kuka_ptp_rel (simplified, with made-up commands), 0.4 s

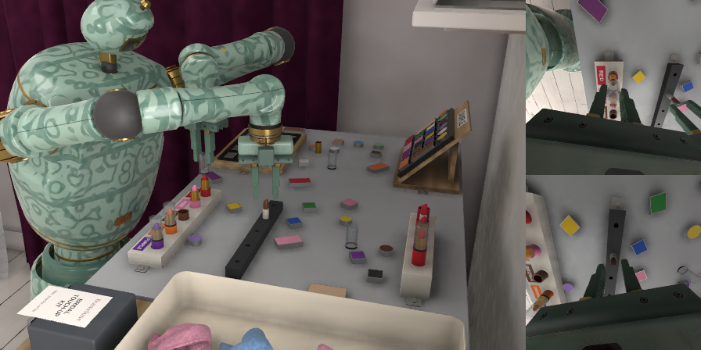R joints 128 2 -100 70 -104 106 -92, 585 30 82, 1 0 -100, 81 58 1, 29. L joints 135 22 -89 120 148 -107 46, 409 41 121, 1 0 -100, 100 7 1, 23. Torso joints 129. Base. Camera 1199 -888 590, -52 76 -39, 83 56 0

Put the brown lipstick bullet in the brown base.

R: PTP_REL {A1 -3.40, A2 0.19, A3 -0.90, A4 1.33, A5 -1.36, A6 -3.40, A7 2.64}
L: PTP_REL {A1 -1.25, A2 0.19, A3 -0.55, A4 1.01, A5 -1.94, A6 0.82, A7 0.23}
L: GRIP(0.6)
